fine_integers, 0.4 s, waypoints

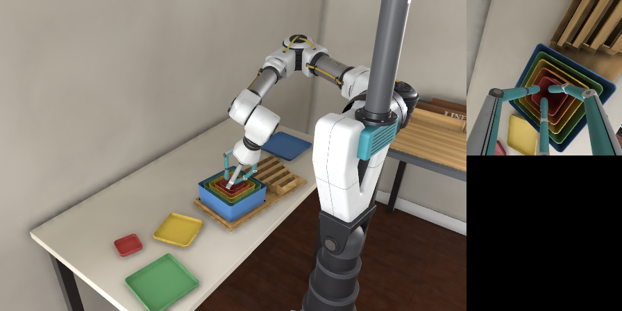R 407 32 95, 44 -1 -90, -90 2 -44, 20, tips 0 -17 200, 14 8 199, -14 8 200. Base. Camera -340 767 844, 60 -60 -53, -70 -71 1
40666,3190,9544,-19412,19907,-4617,2015,0,-1672,19977,1418,827,19924,-1418,802,19958,0,0,0

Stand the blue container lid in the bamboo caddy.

40665,3230,13790,-19411,19907,-4618,2057,0,-1640,19990,1442,865,19957,-1427,792,19981,0,1,0
